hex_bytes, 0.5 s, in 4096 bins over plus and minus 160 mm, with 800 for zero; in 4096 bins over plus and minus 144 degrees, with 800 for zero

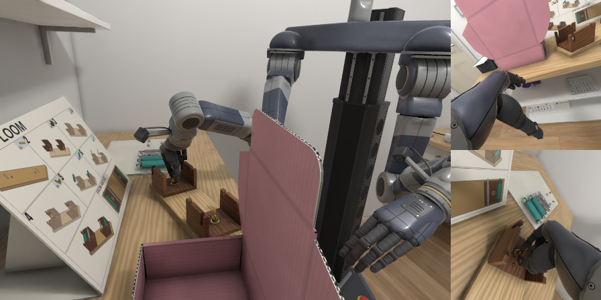R -135 336 698, 10 99 6, -53 0 85, 8, tips 15 31 125, 16 63 126, 6 44 75, -9 40 66, -21 39 59. L 273 343 415, -35 93 10, 82 25 51, 96, tips 15 12 123, 21 -106 124, 4 -106 125, -13 -107 122, -28 -104 102. Base. Camera 391, 1 34 94, 100 -3 0

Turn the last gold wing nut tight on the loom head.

80480A7D67D58016B1EB88047E37F67F581C7FA800800800800800800800800800800800800800800800000800800800800800800800800800800800800800800800800800800
